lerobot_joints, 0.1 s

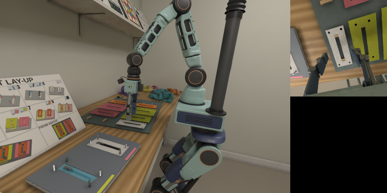R joints -3 15 29 133 -12 33 38, 325 171 77, 1 2 -100, 7 -100 -2, 72. Torso joints 335. Base. Camera 47 845 359, 29 -93 -24, -95 -31 6
{"j1.pos": -2.7, "j2.pos": 15.3, "j3.pos": 29.1, "j4.pos": 133.3, "j5.pos": -12.5, "j6.pos": 33.0, "j7.pos": 37.6, "grip.pos": 52, "t1.pos": 334.8, "forward.pos": 0.0, "left.pos": 0.0, "turn_left.pos": 0.0}

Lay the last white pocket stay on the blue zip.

{"j1.pos": -4.2, "j2.pos": 17.2, "j3.pos": 27.6, "j4.pos": 134.0, "j5.pos": -15.3, "j6.pos": 31.1, "j7.pos": 39.4, "grip.pos": 52, "t1.pos": 334.9, "forward.pos": 0.1, "left.pos": 0.0, "turn_left.pos": 0.0}
